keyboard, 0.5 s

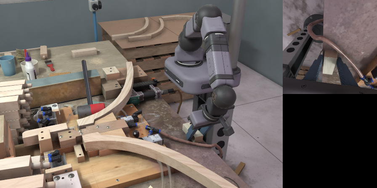R 200 689 935, -17 86 48, -94 1 -35, 45. Camera 1530, 0 48 88, 100 0 0

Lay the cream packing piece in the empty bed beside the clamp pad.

> f1 q1 x40
